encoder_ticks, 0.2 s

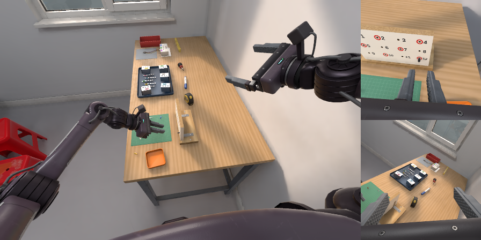R joints 48 124 -42 144 -12 -4 -93, 473 -276 1285, 88 31 -35, 45 -78 43, 110. L joints 46 20 -47 61 -67 3 -167, 558 -18 927, 2 -80 -61, -100 1 -5, 20. Torso joints 818. Camera 129 -17 1522, 61 -13 -78, -21 -98 0
2599,3458,1573,3689,1915,2007,993,110,2569,2280,1518,2747,1285,2085,153,20,818

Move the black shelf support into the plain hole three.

2601,3460,1572,3690,1916,2009,994,110,2664,2196,1367,2549,1318,2205,117,20,817
